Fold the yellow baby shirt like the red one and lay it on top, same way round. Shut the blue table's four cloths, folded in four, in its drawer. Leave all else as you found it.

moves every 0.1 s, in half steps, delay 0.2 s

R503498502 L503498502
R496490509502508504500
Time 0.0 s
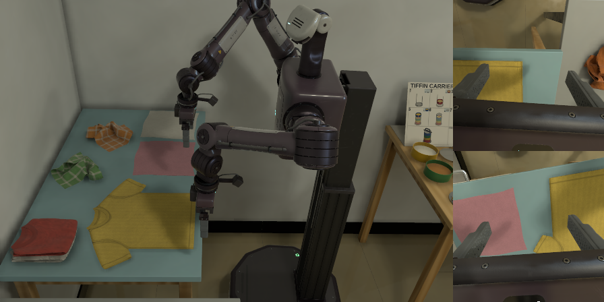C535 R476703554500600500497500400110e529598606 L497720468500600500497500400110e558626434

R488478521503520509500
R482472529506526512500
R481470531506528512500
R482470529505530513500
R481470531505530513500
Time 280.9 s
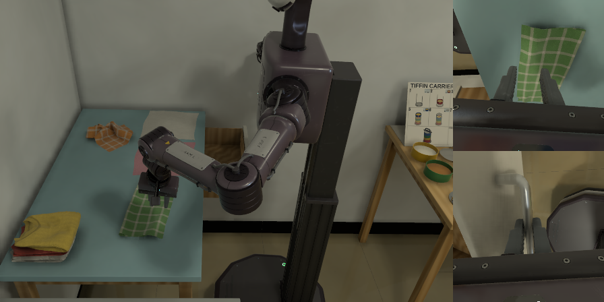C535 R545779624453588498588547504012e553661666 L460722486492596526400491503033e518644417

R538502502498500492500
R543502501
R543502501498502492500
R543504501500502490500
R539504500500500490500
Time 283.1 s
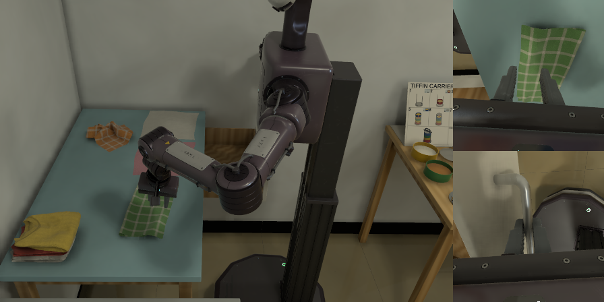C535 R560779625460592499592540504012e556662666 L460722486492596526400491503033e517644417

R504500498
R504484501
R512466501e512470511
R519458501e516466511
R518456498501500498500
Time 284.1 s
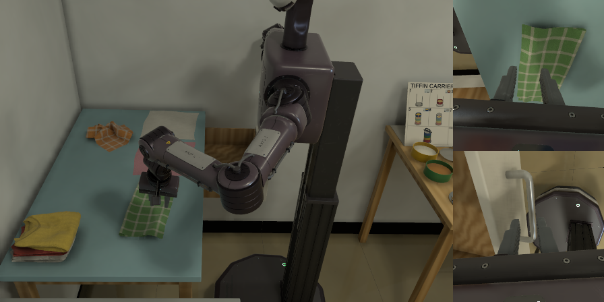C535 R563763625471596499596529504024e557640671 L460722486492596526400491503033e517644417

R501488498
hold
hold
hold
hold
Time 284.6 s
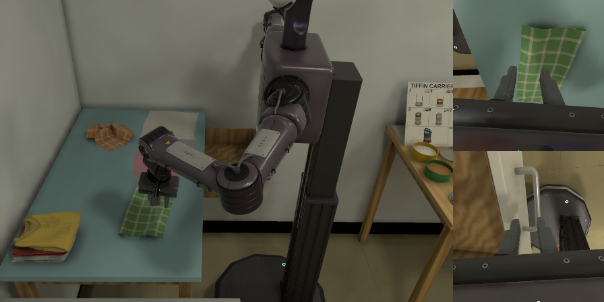C535 R562757625479598499598521504024e558632672 L460722486492596526400491503033e517644417

hold
R503500499
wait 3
R465488491502496497500 L500500493506500499500
R429476480503490492500 L496502488508500498500
R414472477503488492500 L492502483508500498500
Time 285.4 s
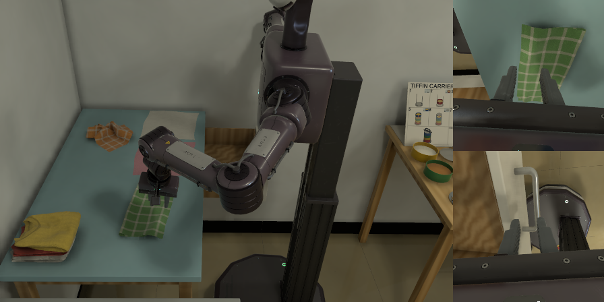C535 R559756624480598499598520505024e558630672 L460722486493596528400491503033e518644417

R415472475503488492500 L492502483510500500500
R417472477503488492500 L496502485510500500500
R420472479501486491500 L496500488508500498500
R419472480501486491500 L496500488509500497500
R423472478503486492500 L496502488511500498500
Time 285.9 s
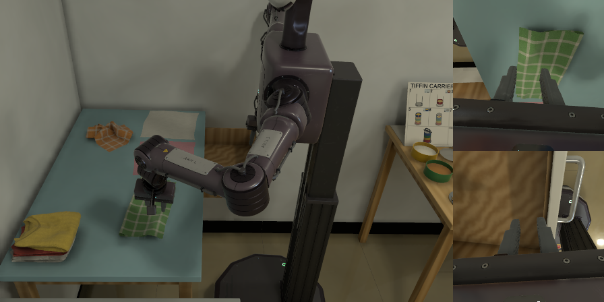C535 R534748617487599499598513517024e559623671 L458723482494593536400493502033e521644415

R431476462502482494500 L496502488510500500500
R438480445503478495503 L495500487510500500500
R441480438503474495500 L496500485509500497500
R442480436502474497504 L496502485509500497500
R442482436502474497500e398584461 L496502488510502500500
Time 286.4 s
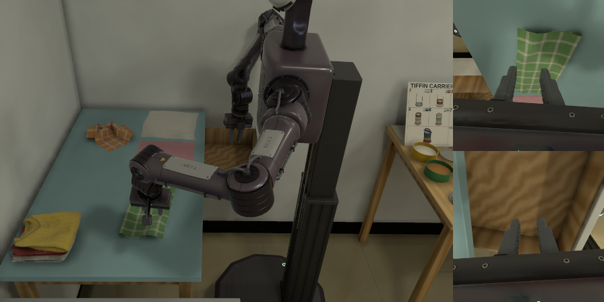C535 R516742607492600499594508533024e546644671 L456723478496590544400494502033e523643415

R442482436502474497506e386560451 L497500486510500500500
R442480436502474497500e383532444 L497500486508500498500
R442480436502474497500e384504442 L496500488508500498500
R441480435502474497500e388482437 L496500488509500497500
R441480435501474496500e397466434 L495500487511500498500
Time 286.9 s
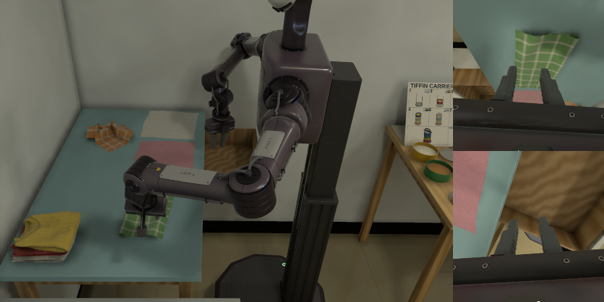C535 R499737589495600499583505555030e516657658 L454724474497585552400496502033e524644414

R441478435501474496500e408458432 L496500488510500500500
R439478436501474498503e418448429 L499502487508502498500
R441478435501474498500e426438427 L496500488508502498500
R442482436499474497500e437434422 L495500489508500498500
R448492438499476497500e450446422 L497500491510500500500
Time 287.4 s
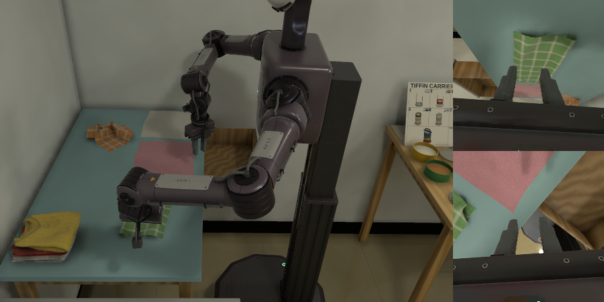C535 R481731570498600500567501575030e491644638 L452724470500580560400498502033e523644415

R455504438500476500500e457456417 L498498489510500500500
R461510437499474502500e466468419 L496500488509500497500
R459508436499474502500e475486424 L496500488509500497500e482506509
R457508436499474502500e480498423 L495498489508500498500
R460510438499474502500 L497500491508500498500
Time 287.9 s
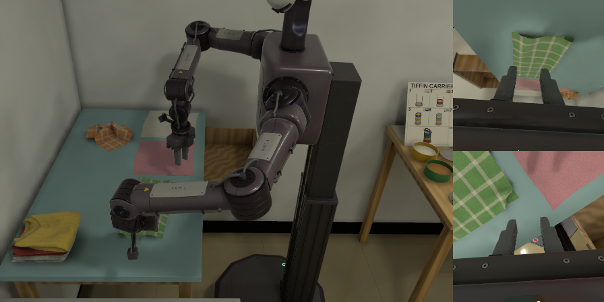C535 R466732550500600500544500590033e480633616 L450725466501573568400500502033e521645416

R461508437499476502500
R461510437500476500500 L503498499
R462510435500474500500
R460510434499474502500
R459508436499476502500
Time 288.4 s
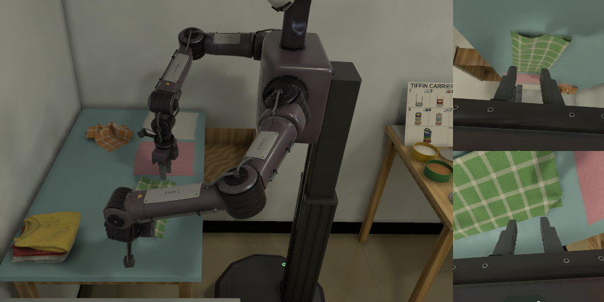C535 R455734534500600500523500597033e478635595 L450725464502571571400500502033e519646417

R462508442500476500500 L502498504
R478504465
R494500491499496502500
hold
hold
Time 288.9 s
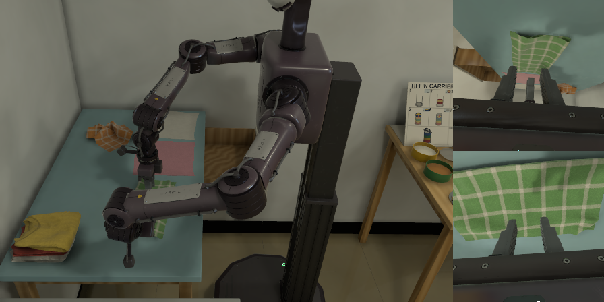C535 R446737519500600500505500600033e480637578 L449725464502571571400500502033e519646417

hold
hold
R504498501
R505496503
hold
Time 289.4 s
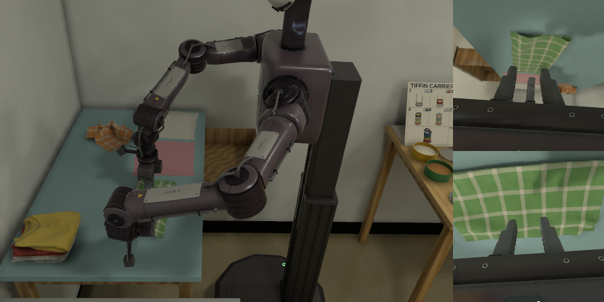C535 R446737520500600500505500600033e480637579 L450725465502571571400500502033e519646417

hold
hold
hold
R503528499
R502556497
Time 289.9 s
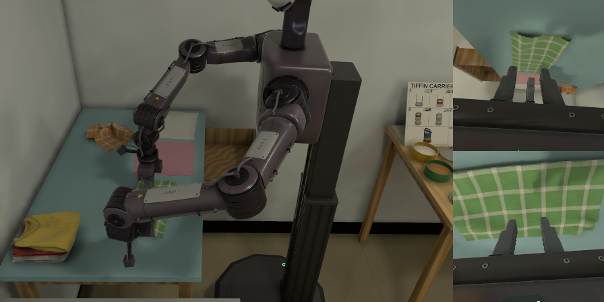C535 R446736520499600500505500600033e480636579 L449725465502571571400500502033e519646417

R501564496
R501558496
R501540498498500499500
R502518501
R503508502
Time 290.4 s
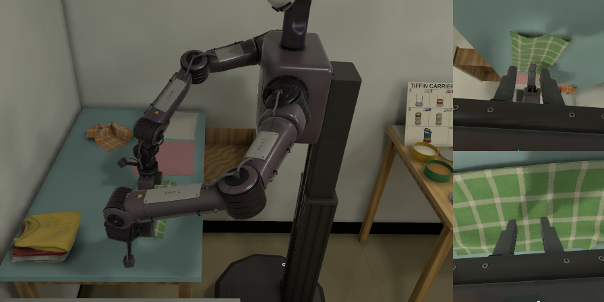C535 R446751518500600500505500600033e483646573 L449725464502571571400500502033e519646417

R504508505
R504510505
R503510502
hold
hold
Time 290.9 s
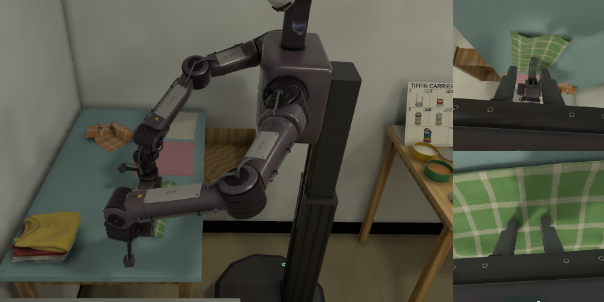C535 R445754518500600500505500600033e484648572 L450725465502571571400500502033e519646417

hold
R503504502500500500493
hold
hold
R503504502500500500504
hold
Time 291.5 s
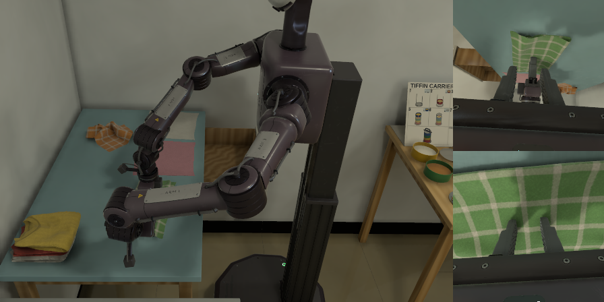C535 R445754518500600500505500600027e484648572 L450725465502571571400500502033e519646417

hold
R505504503500500500494
hold
hold
hold
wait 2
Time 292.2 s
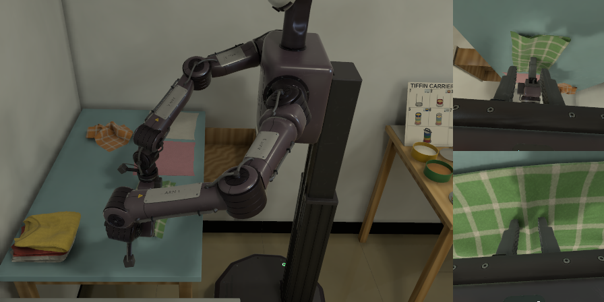C535 R445754518500600500505500600021e484648572 L450725465502571571400500502033e519646417

R505504503500498500494
hold
R504504505500500500494
hold
R505504503500500500497
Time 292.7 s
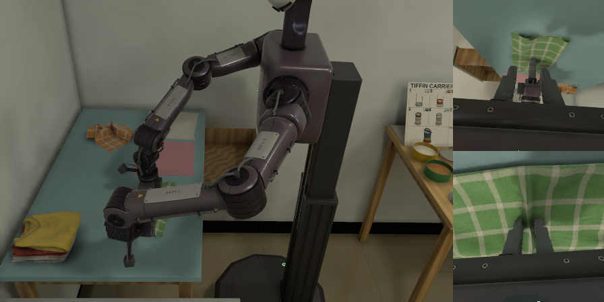C535 R445754518500600500504500600010e484648572 L450725465502571571400500502033e519646417

hold
R505504503500500500495
hold
hold
hold
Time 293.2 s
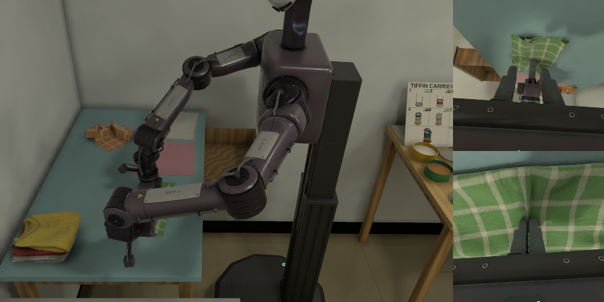C535 R445754518500600500504500600002e484648572 L450725465502571571400500502033e519646417

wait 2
R505502503
R505492503
R505480503
R502470504
R502468504
R503470502
R505472503
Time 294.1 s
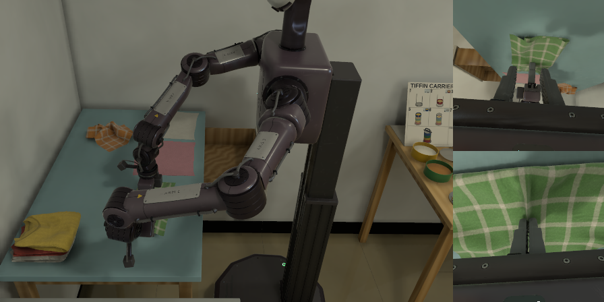C535 R445749518500600500504500600002e482645574 L449725465502571571400500502033e519646417

R502470504
R503472502
R503472502
R505470503
R505464503
